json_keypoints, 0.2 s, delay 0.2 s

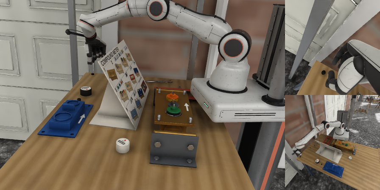R 665 -532 71, -1 0 -100, -25 -97 0, 9, tips 24 45 155, 26 89 157, 8 61 105, -14 57 94, -30 56 84. Base. Camera 568 941 516, -14 -91 -40, -99 12 6
{"arm": {"points": [666.8, -531.9, 190.7, 669.0, -517.8, 70.7, 661.8, -546.2, 70.8], "thumb": [24.2, 44.6, 155.0], "index": [25.5, 88.9, 156.6], "middle": [7.9, 61.5, 104.8], "ring": [-13.7, 57.1, 93.6], "little": [-30.3, 55.6, 84.3]}, "base": [0.0, 0.0, 0.000]}

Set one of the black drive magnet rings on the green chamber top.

{"arm": {"points": [667.8, -534.1, 134.9, 670.6, -518.5, 14.8, 662.5, -549.8, 14.9], "thumb": [24.1, 43.2, 155.2], "index": [25.0, 90.0, 156.6], "middle": [8.9, 61.5, 105.6], "ring": [-13.8, 57.3, 93.1], "little": [-30.0, 55.7, 85.0]}}
